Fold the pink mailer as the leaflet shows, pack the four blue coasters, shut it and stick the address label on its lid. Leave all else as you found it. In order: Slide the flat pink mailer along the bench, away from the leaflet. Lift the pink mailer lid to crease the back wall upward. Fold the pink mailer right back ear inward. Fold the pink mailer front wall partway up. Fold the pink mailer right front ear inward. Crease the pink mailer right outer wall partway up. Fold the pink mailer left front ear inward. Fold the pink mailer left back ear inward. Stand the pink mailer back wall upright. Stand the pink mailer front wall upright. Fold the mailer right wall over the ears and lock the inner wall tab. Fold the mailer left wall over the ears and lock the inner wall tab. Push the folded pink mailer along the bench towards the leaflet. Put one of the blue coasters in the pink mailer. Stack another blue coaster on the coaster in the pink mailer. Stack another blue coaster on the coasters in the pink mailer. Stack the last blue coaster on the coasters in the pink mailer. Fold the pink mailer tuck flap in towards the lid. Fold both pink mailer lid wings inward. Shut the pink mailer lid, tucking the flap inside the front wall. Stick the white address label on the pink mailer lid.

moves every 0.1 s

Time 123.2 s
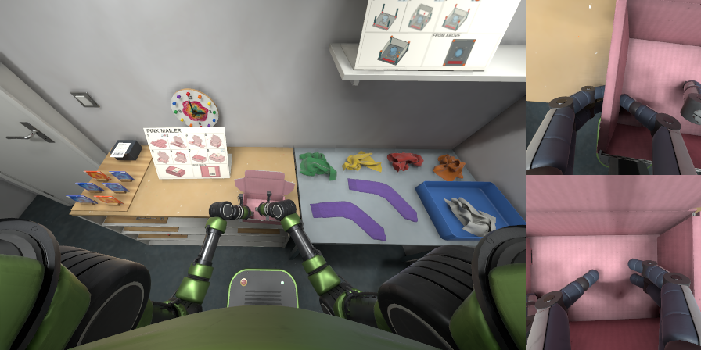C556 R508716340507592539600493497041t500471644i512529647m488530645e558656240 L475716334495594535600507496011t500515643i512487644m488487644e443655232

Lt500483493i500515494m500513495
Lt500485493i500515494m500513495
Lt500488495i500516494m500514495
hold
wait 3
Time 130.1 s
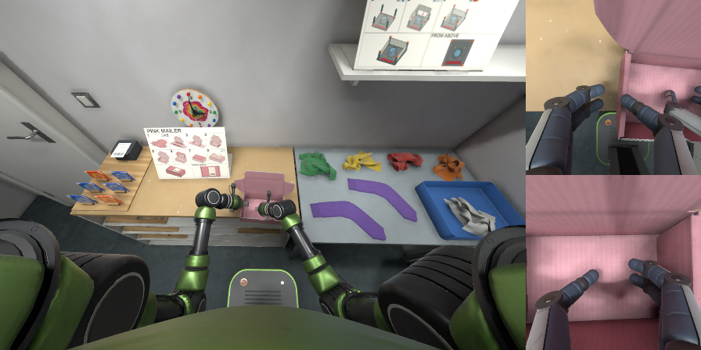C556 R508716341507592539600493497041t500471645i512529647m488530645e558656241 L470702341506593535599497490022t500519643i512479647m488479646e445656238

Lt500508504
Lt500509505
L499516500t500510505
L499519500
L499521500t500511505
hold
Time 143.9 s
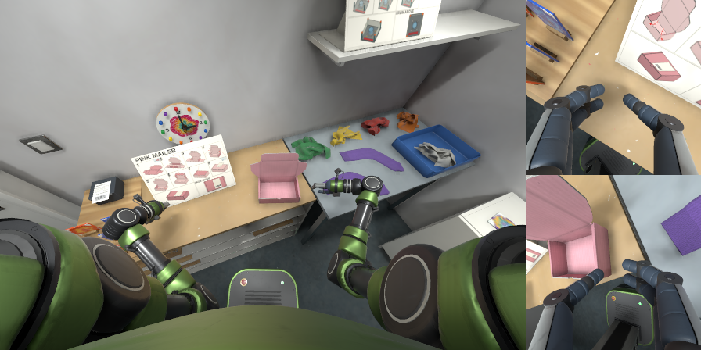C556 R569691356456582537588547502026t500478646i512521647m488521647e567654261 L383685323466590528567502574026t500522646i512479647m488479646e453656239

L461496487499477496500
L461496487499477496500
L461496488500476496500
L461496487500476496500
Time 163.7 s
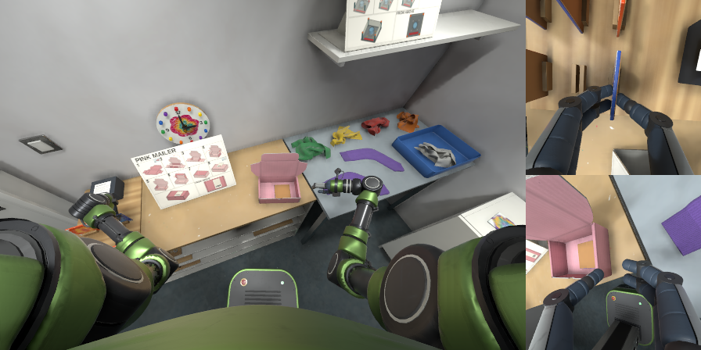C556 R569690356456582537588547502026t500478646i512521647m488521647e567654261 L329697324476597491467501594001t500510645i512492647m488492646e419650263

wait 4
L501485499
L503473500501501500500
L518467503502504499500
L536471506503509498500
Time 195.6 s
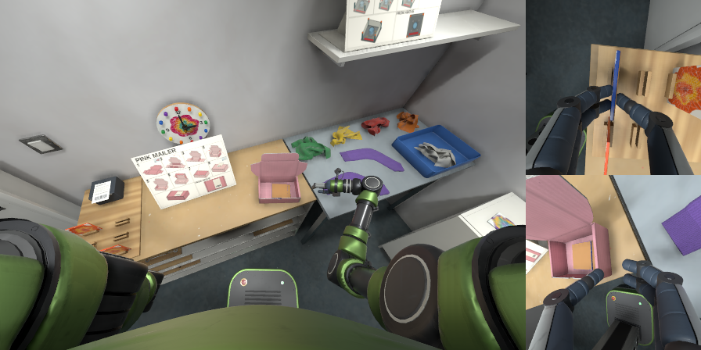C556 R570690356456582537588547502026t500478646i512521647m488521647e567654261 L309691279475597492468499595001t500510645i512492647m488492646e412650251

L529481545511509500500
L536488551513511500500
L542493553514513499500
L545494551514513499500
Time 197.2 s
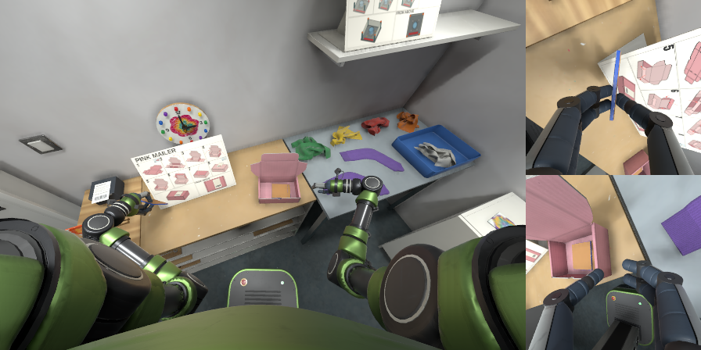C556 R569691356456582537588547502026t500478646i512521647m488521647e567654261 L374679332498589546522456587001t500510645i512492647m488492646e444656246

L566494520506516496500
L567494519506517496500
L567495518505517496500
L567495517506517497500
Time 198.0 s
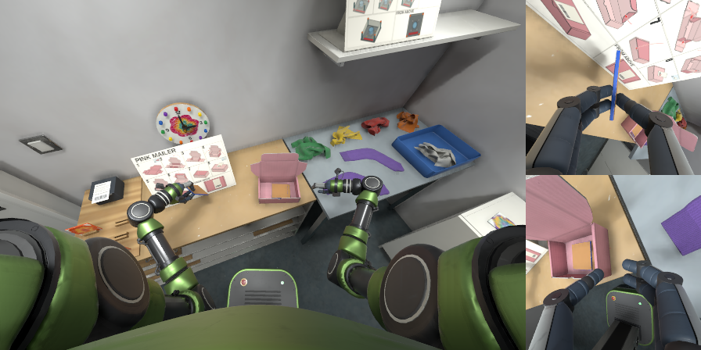C556 R569691356456582537588547502026t500478646i512521647m488521647e567654261 L420676345522582552548444568001t500510645i512492647m488492646e452656237

L568500513505517496500
L568502513504517497500
L568503512504517497500
L568503512504517497500
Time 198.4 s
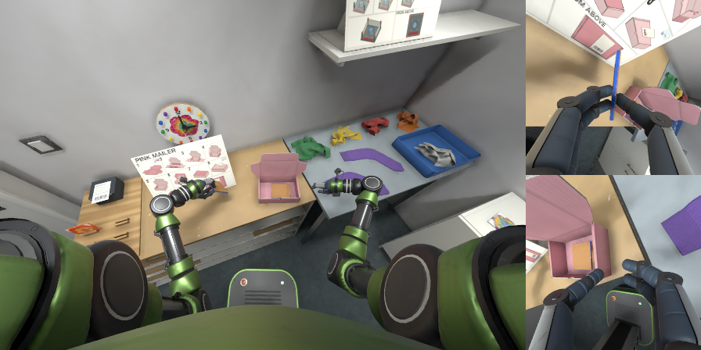C556 R569691356456582537588547502026t500478646i512521647m488521647e566654261 L446677350536579550559439553001t500510645i512492647m488492646e450656235

L568505512504516497500
L568506512504516497500
L568507511504516497500
L568508512504517497500
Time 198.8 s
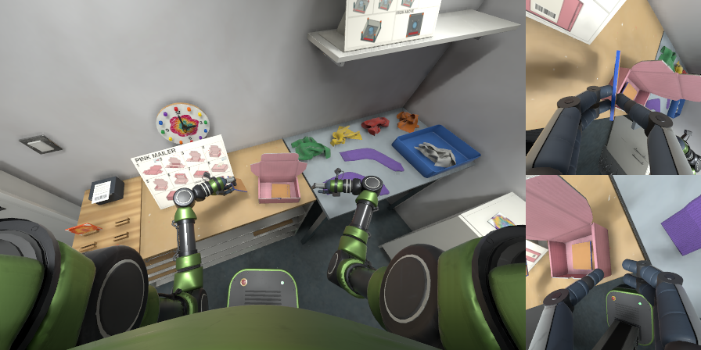C556 R569691356456582537588547502026t500478646i512521647m488521647e566654261 L469679354548575545566435539001t500510645i512492647m488492646e447656237

L568510511504517497500
L567512512504517497500
L567513511504517497500
L567515512504516498500
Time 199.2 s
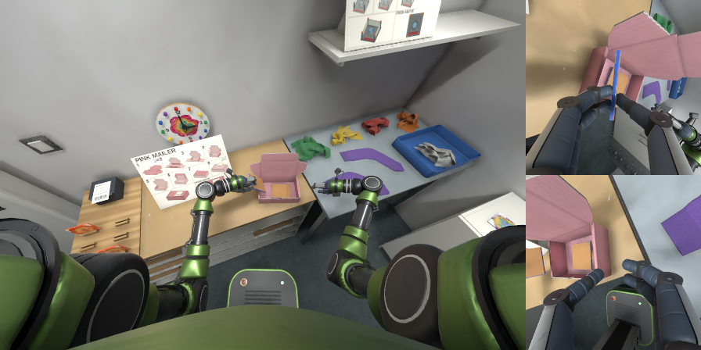C556 R569691356456582537588547502026t500478646i512521647m488521647e566654261 L492683357558572538570432523001t500510645i512492647m488492646e446656246

L566516512505516498500
L564517511505516498500
L555516510504514498500t500486494i500513494m500512494
L543513508503511498500
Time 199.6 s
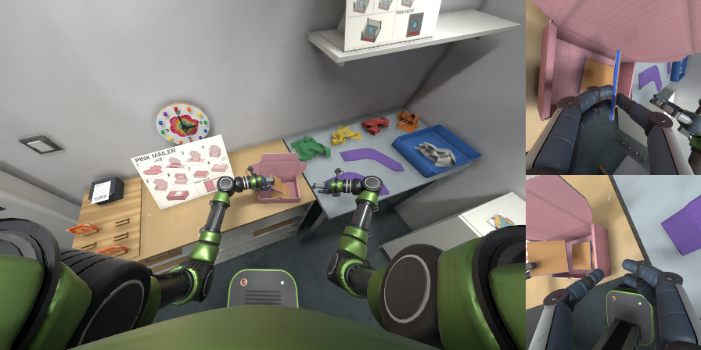C556 R569691356456582537588547502026t500478646i512521647m488521647e566654261 L511688360565570531571430508001t500510645i512492647m488492646e448655258

L526508505
hold
hold
hold
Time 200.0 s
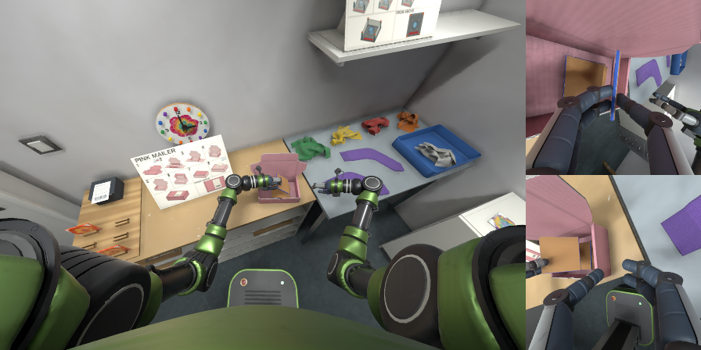C556 R569691356456582537588547502026t500478646i512521647m488521647e566654261 L520691362568568527571429502001t500510645i512492647m488492646e450654263

hold
hold
hold
L498500500
hold
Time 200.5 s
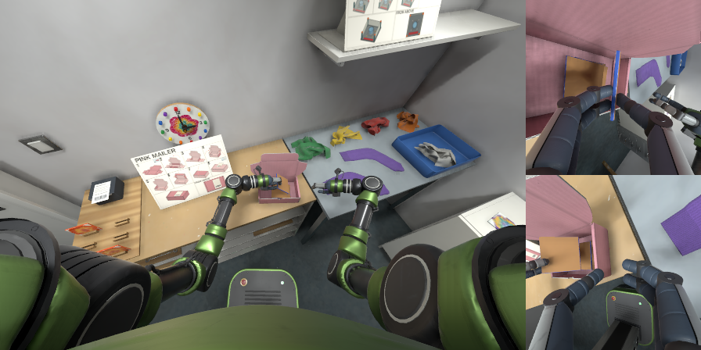C556 R569691356456582537588547502026t500478646i512521647m488521647e566654261 L520691362568568527571429502001t500510645i512492647m488492646e450654263

L498499499
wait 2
L499499499
hold
L499504499
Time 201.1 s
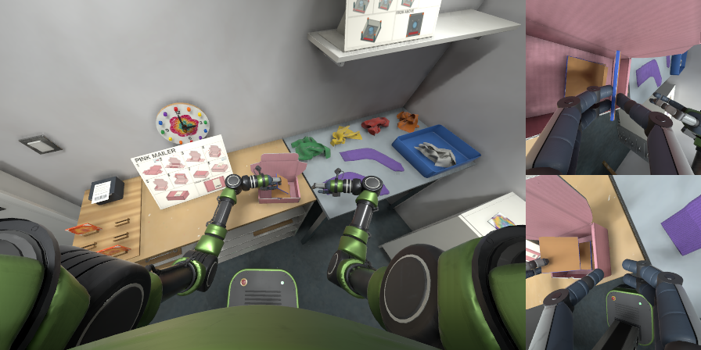C556 R569691356456582537588547502026t500478646i512521647m488521647e566654261 L520691362568568527571429502001t500510645i512492647m488492646e450654263

L499513499
L499520499
L499524499
L499520499
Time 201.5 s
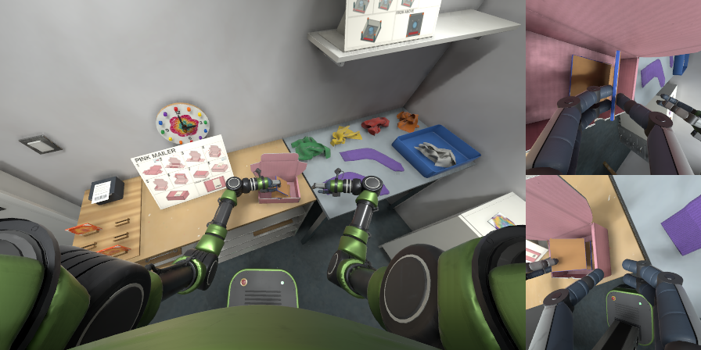C556 R569691356456582537588547502026t500478646i512521647m488521647e566654261 L520697362568568527571429502001t500510645i512492647m488492646e450654264

hold
L500504499
hold
hold
hold
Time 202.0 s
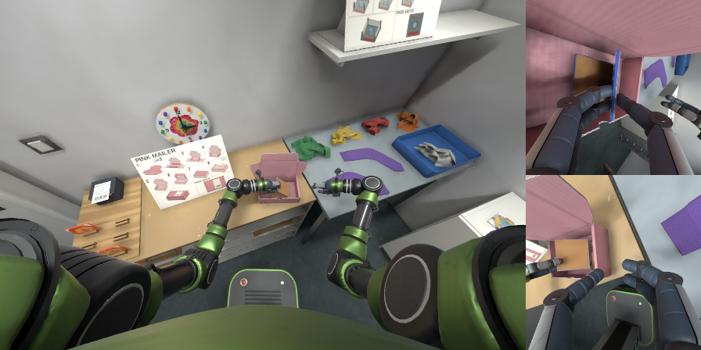C556 R569691356456582537588547502026t500478646i512521647m488521647e566654261 L520700362568568528571429502001t500510645i512492647m488492646e450654265

L496508499500500508500t500489495i500510495m500509496
L492516499500500515500t500496499i500503499m500503499
L490521499500500521500t500501500i500499500m500499500
L488520499499500523500t500503500i500499500m500498500
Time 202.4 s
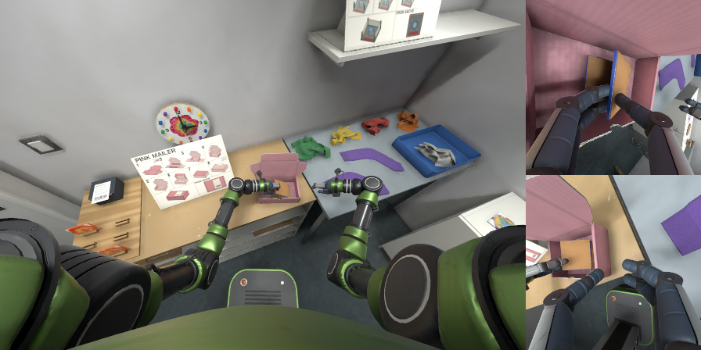C556 R569691356456582537588547502026t500478646i512521647m488521647e566654261 L517705362556578527581441502004t500511645i512489648m488490647e450654265

L484512499499500523500t500504500i500499499m500497499
L480500499500500521500t500504500i500498499m500496500
L481480497501499519500t500510500i500491498m500489500
L485462496503498516500t500511500i500490499m500489500
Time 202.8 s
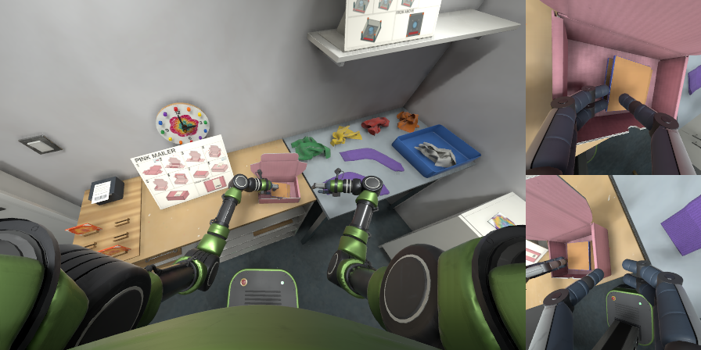C556 R569691356456582537588547502026t500478646i512521647m488521647e566654261 L511704362536589528593462502018t500518645i512483646m488483647e451654264

L490454494505497511500t500507500i500493500m500492500
L493459492507497506500t500502500m500498500
L495473493t500499500
L497486496
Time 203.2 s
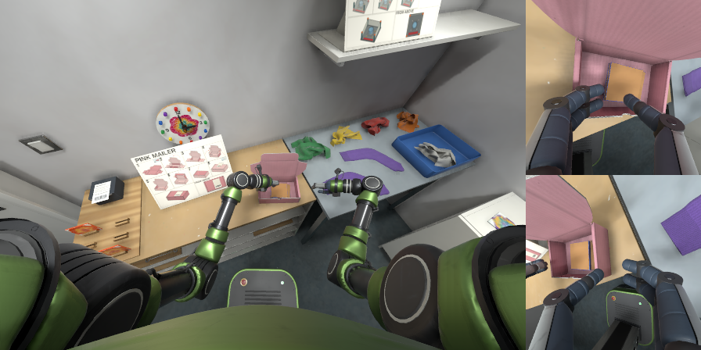C556 R569691356456582537588547502026t500478646i512521647m488521647e566654261 L509692360528590534595469502027t500523645i512478647m488479647e450655259

L499495499501500500500
hold
Li500501500
hold
hold
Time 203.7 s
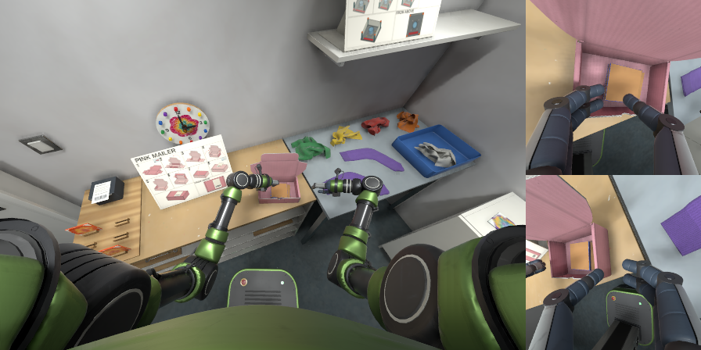C556 R569691356456582537588547502026t500478646i512521647m488521647e566654261 L509691360528589535595469502026t500522645i512479647m488479647e450655259

L499499498
hold
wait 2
R496490505499504503500t500496500i500504500m500504500 L499488502500496496500t500504500i500495500m500496500
R493481511498509506500t500488500i500512500m500512500 L497475505499492492500t500513500i500487500m500487500
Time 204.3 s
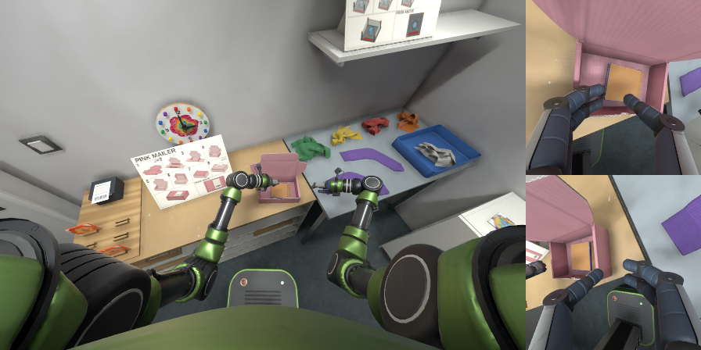C556 R569690356455582537588548501027t500477646i512521647m488521647e566654261 L509691360528589535595469503027t500523645i512479647m488478647e450655258

R489471517497513509500t500481500i500519500m500519500 L495461510498487488500t500519500i500480500m500481500
R488465520496515511500 L494454512498485486500i500484500
R486461522496516511500 L493451514498483485500
R485458524496517512500 L492451515499483484500
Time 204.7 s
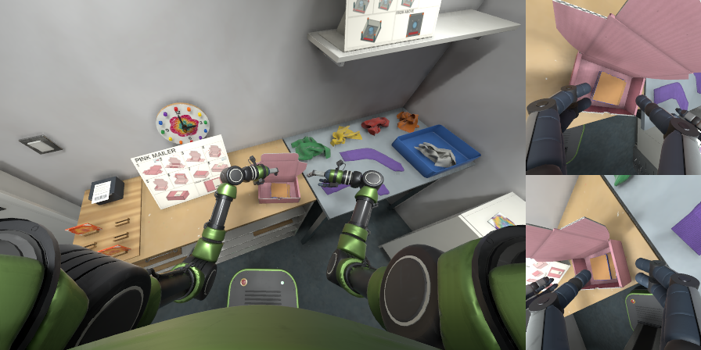C556 R565678364453578541580558483063t500459646i512539647m488539647e566654262 L507675365536585539586454521064t500541645i512460647m488460647e449655258

R483458524496517512500i500502500m500502500 L491454515499483484500
R482460525496517512500 L491458516499483484500
R481464524496517512500 L491464517499483485500
R479469524496517512500 L490470518499482485500
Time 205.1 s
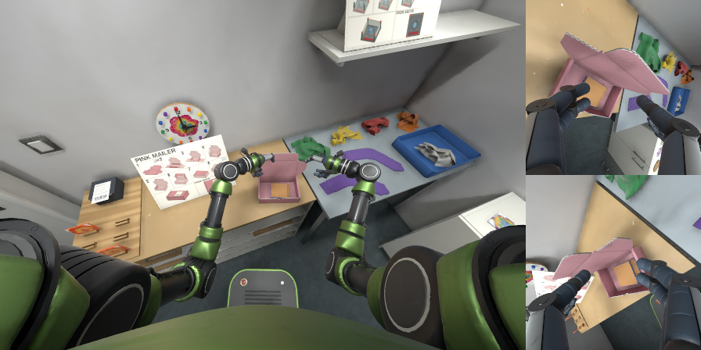C556 R559665373451574547566566465065t500458646i512540647m488540647e565654263 L504661371543578545571440537065t500542645i512459647m488460647e449655259

R477476522496517512500 L491479518499482486500
R476483521496517511500 L491488518499482485500
R474492519496516511500 L492499519499482486500
R473500518496516510500 L492508520498482486500
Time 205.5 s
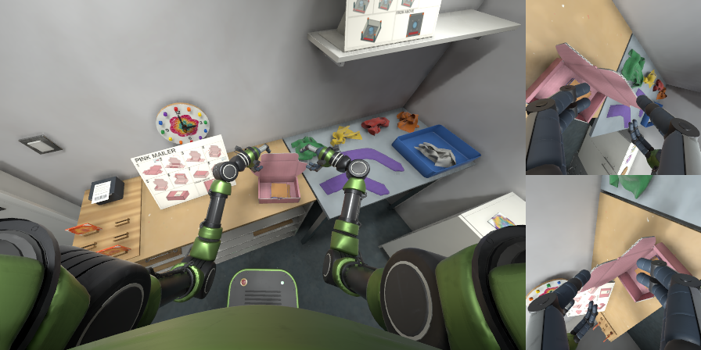C556 R551660380451570552549572450065t500458646i512540647m488540647e562654262 L502658378545572553550431551065t500542645i512459647m488460647e449655259

R474508515497515509500 L493515519498484487500
R477513511497513508500 L495519516499486489500
R485510506 L496515510499490492500
R492506502499504503500
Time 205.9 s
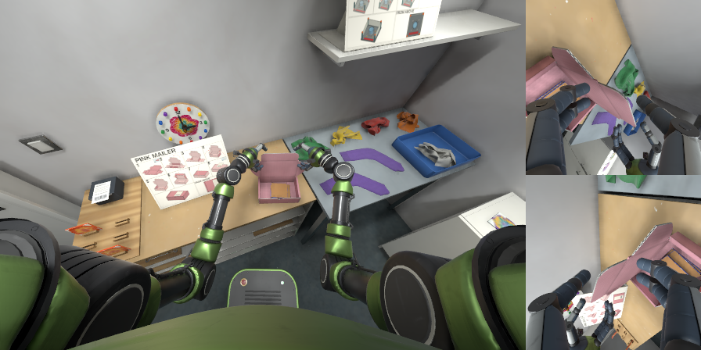C556 R544664384452568556536573442065t500458646i512540647m488540647e560655260 L500663383545568558533427559065t500542645i512459647m488460647e449655258

L499502501500498499500
hold
hold
hold
R499504500502496498500 L501505500501505502500
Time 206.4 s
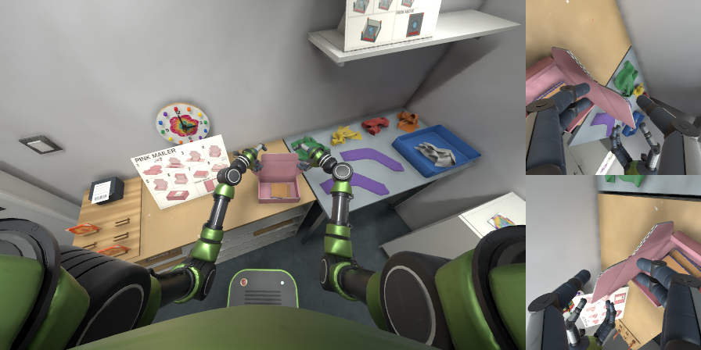C556 R544664385452567556535573442065t500458646i512540647m488540647e559655259 L500664384545567558533427560065t500542645i512459647m488460647e449655258

R498510500503491496500 L503510500503509504500
R497514498506487494500 L503514499505514506500
R497514495508484494500 L504514496508516506500
R499511489512484496500 L502511489512517504500
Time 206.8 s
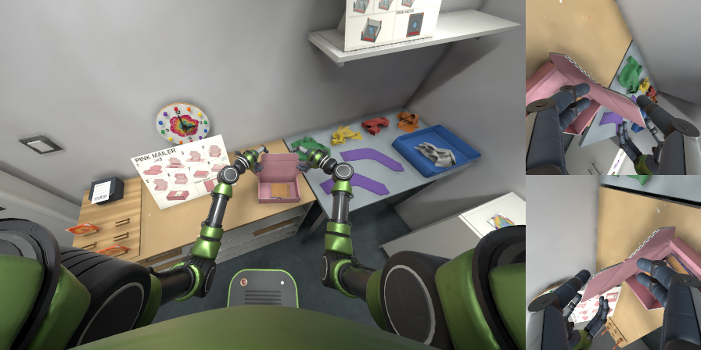C556 R543668384449567554546574451065t500458646i512540647m488540647e560654262 L501668383549568556544426551065t500542645i512459647m488460647e449655259

R500507483514484498500 L501507482515517502500
R501504478516484500500 L500504478516516501500
R501502477517484500500 L499501477517516501500
R501503477517484499500 L499503478517516501500
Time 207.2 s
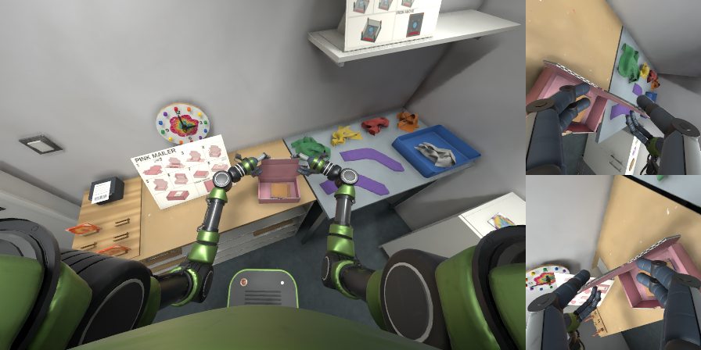C556 R543670378440559555554580473065t500458646i512541647m488540647e561654260 L502670377558559556553420529066t500542645i512459647m488460647e447656255

R501504477517484499500 L499504478517516502500
R500506477516484497500 L500506478517516503500
R500507477516484496500 L500506478517515504500
R499507479516486494500t500500499 L501507480517514507500i500502500
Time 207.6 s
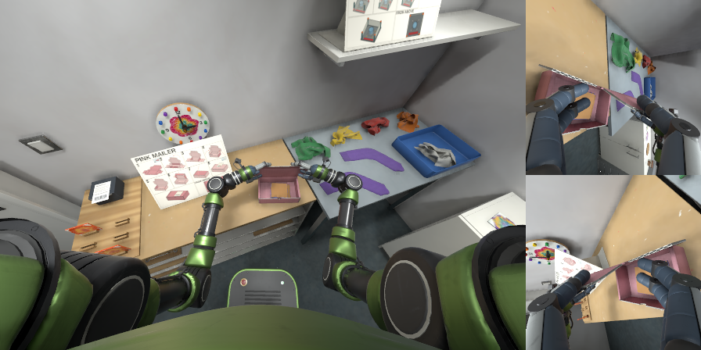C556 R543671372433551554558581496066t500458646i512542647m488540647e562654260 L502671371565551556558419506066t500542645i512458647m488460647e446656252

R499508482517487492500 L501508483516513509500
R498507486516488489500i500498500 L501508486515512512500
R498507489515488487500 L501507489514511514500i500504500
R498506492513489485500 L502506492513511516500i500505500
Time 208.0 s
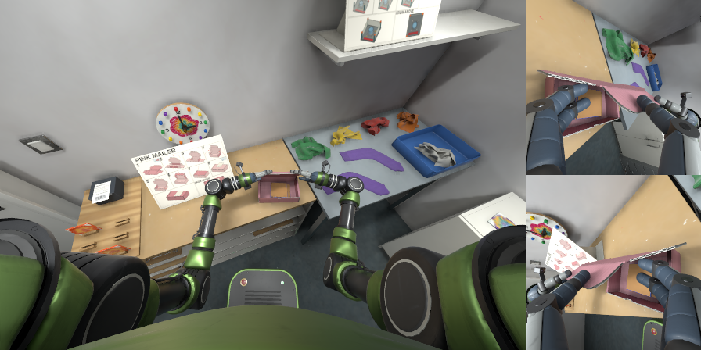C556 R543674366430548553566572521066t500458645i512543647m488540647e562654260 L502674365568548555566427481067t500542645i512457647m488460647e446656251

R497506494512490483500i500497500 L502506494511510518500
R497506496511492481500t500500501 L503506496510508520500i500505499
R496506496511495479500i500496500 L503506496510505521500i500505499
R496505497511498479500 L504506497510502521500i500505500
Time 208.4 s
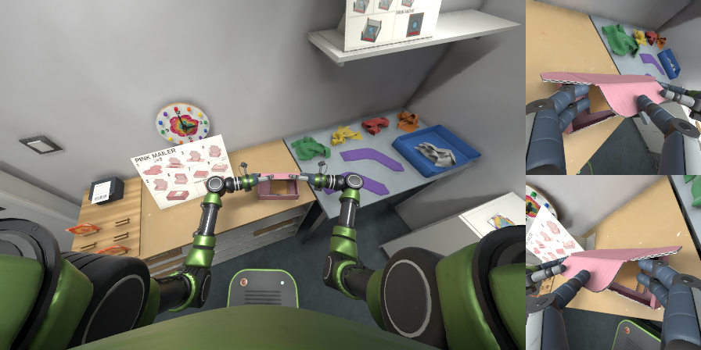C556 R543676364436555553576555536066t500458645i512543647m488540647e562654260 L503676364562555556577446467066t500542645i512459646m488460647e446656252

R496505498511500479500 L504505498510500521500t500500501
R496505499510501481500t500499500i500496500 L503504499509499519500i500504500
R496504500509502484500i500496500 L502504500508498516500
R497504500506502489500 L501503501505498511500i500502500
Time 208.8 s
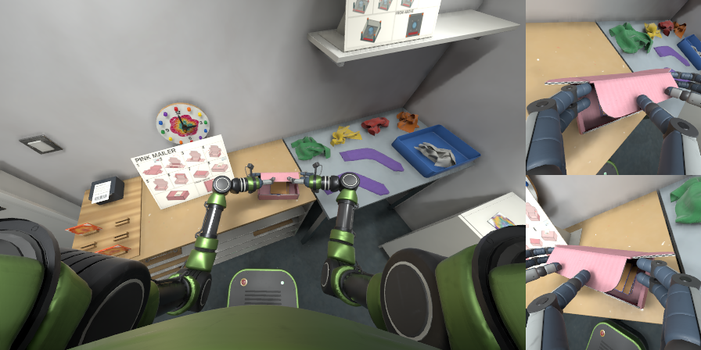C556 R542678365447561559585535540065t500458645i512541647m488540647e560655256 L504678364550561561586466463064t500542646i512461646m488460647e446656251

Li500501500
Li500499500
L500500500
Ri500499500 Lt500499499i500498500
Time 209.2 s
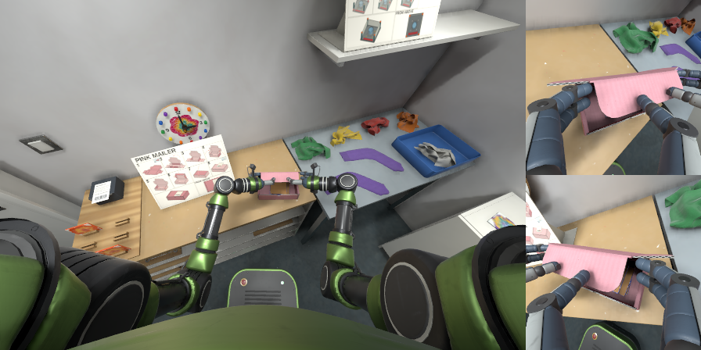C556 R542679365452562562588527540065t500458645i512539647m488540647e559655255 L504679364545562564589473463064t500542646i512462646m488460647e446656250

Li500497500
R498500503 L499500503
R498499509500503499500t500500501 L499499509499498500500i500497501
R498499516499505499500i500501500 L499498517499496500500i500497501
R498498521498508498500 L499498522499494501500i500497500
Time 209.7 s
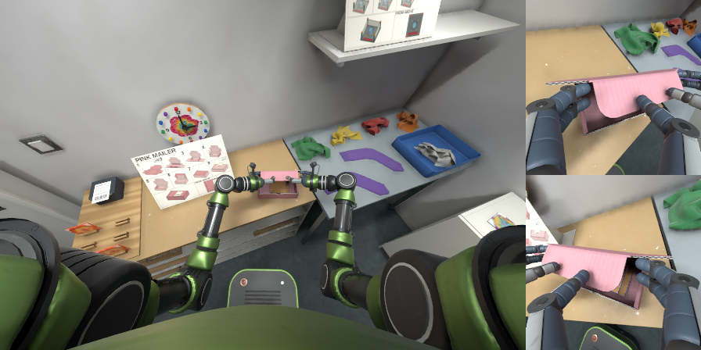C556 R541678367454562563589527538066t500457646i512539647m488540647e559655256 L504678367544563564590473465065t500541645i512459647m488460647e447656253

R499498524498509496500t500501500 L498497525498492504500i500499500
R500497526497511492500t500502500i500501500 L497496525497491508500
R502496525498511488500i500501500 L497495524498490512500i500501500
R502496522500510485500t500503500 L497495521500491515500
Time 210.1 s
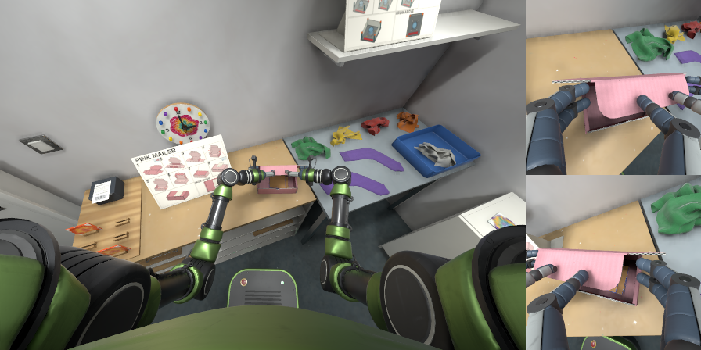C556 R542678375465567565594522527067t500456646i512540647m488540647e559655260 L503678375533567566594479474066t500542645i512458647m488460647e449655259

R502496518503508484500t500504500 L498495517502492516500
R501496513504506485500 L498496513503494515500
R500497509504504488500t500505499 L499497508503496512500
L499498504t500499501
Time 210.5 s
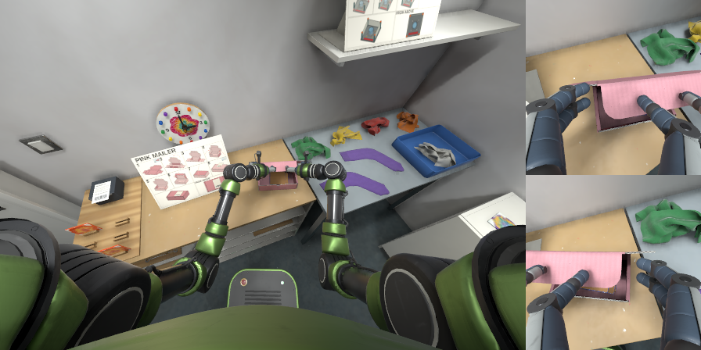C556 R542676381482569570598505521066t500457646i512540647m488540647e558654261 L502676380516570570598495482066t500543645i512459647m488460647e451654263

R500499502501502496500
Rt500503500
Lt500498500
R500501499500500500500
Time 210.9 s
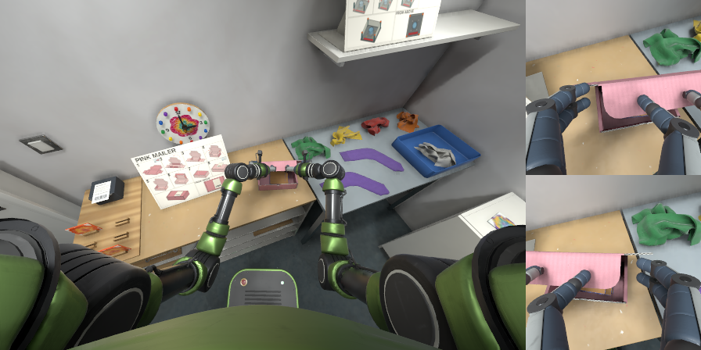C556 R543676381485569570598502519064t500459645i512540647m488540647e558654261 L502676381514569571598498482067t500543646i512459647m488460647e451654263

Rt500502500
Rt500501500 Lt500497500
hold
R500500500500500500500
R500500501499499504500 L500500500499499496500
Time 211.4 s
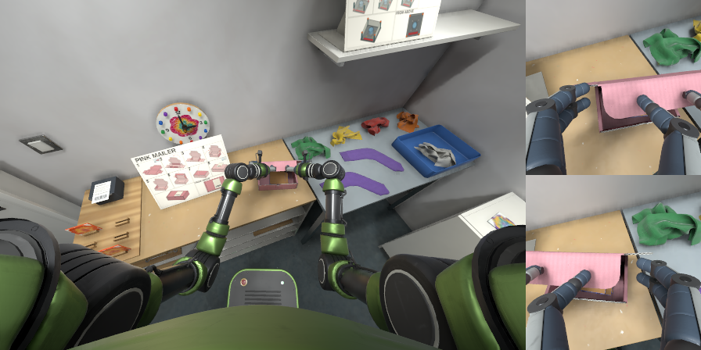C556 R543676381484569570598502519064t500459645i512540647m488540647e558654261 L502676381514569570598498482066t500542646i512459647m488460647e451654263

R499500502497497509500t500500501 L500500501498499491500
R499500504496496514500 L500501501497499485500
R498500505495495518500 L500501501497499482500
R497500506495495519500t500499500 L500500501496500480500
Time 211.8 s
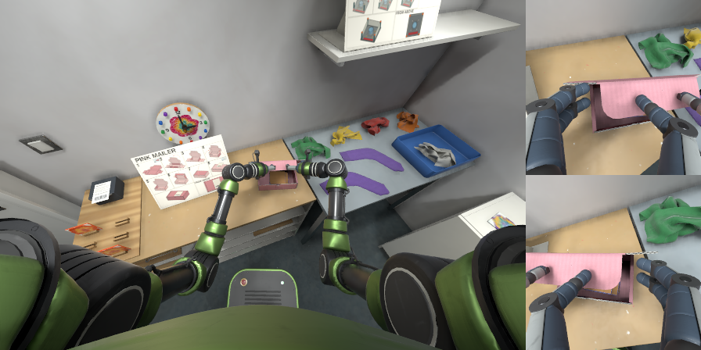C556 R542676382473569567596516523063t500460646i512540647m488540647e560654265 L502676381523569569597484483064t500540646i512459647m488460647e450654263

R497500506494494520500t500498500 L501500501496500480500
R498499507494494520500 L499498504496502479500t500501500
R499498509493493520500 L498498507495504480500
R500496511493493519500 L497496510495506480500t500502500
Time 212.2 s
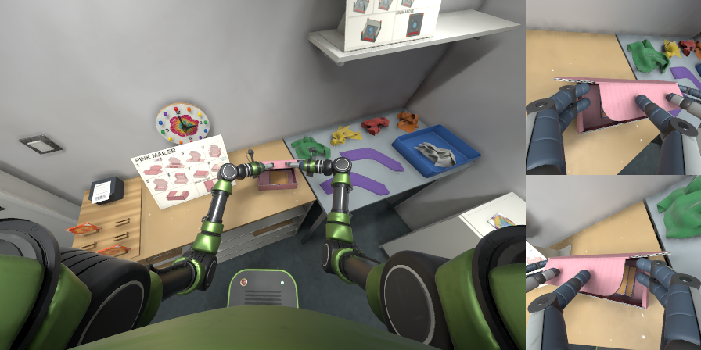C556 R541676384452565559588540527065t500458646i512540647m488540647e563651272 L503676382540565564590461483064t500541646i512459647m488460647e449654264

R500495514493494517500 L497495513495506482500
R500493518494496513500 L497493518496505486500
R499492522495498509500 L497492522497502491500
R498493525499501503500i500501500 L498493525500499497500
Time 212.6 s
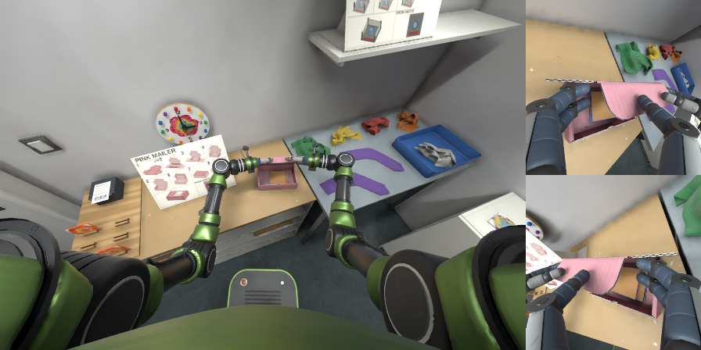C556 R541674390439560552578556528066t500457646i512540647m488540647e566647282 L502674387555560558581445481066t500542646i512459647m488460647e448652272

R496495525503504498500 L500495526503496502500t500500499
R495498523506505494500t500501499 L501498524505495506500
R495499519507505493500 L502499520506495507500
R496500512506504494500 L501499512505496506500
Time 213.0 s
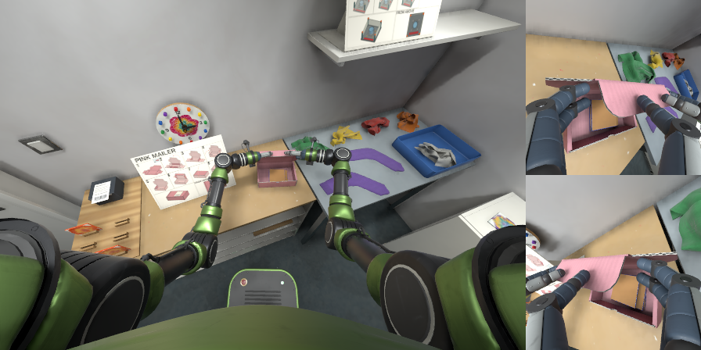C556 R540673398443560557581552527065t500458645i512541647m488540647e566645286 L502673395550560563584448483066t500542645i512459647m488460647e449650277

hold
L500500501
Lt500500501
Rt500500501
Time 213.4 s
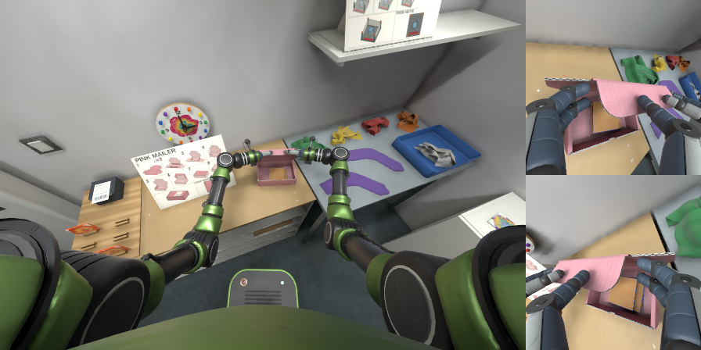C556 R539673400446559560583549526065t500458645i512541647m488540647e566645286 L502673397547559566586451483066t500542645i512459647m488460647e450650278

Lt500499501
R499500501499500500500 L499500501500500499500
R499500503499501502500 L498500504499499498500
R499500506499502503500t500501500 L497500507499499497500
